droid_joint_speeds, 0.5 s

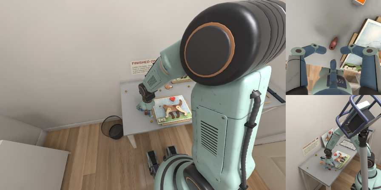R joints -16 17 127 -6 27 127, 341 105 45, 0 0 -100, -27 -96 0, 40, tips 0 -28 133, 24 14 132, -24 14 133. Torso joints 228. Base. Camera 46 195 665, 57 -12 -81, -21 -98 0

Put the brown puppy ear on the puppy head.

[0.01, 0.20, -0.01, -0.05, -0.19, 0.04, 0.76, 0.000, 0.006, -0.002, -0.006, -0.004, -0.003, 0.008, -0.003, -0.003, 0.000, 0.000, 0.000, 0.000]
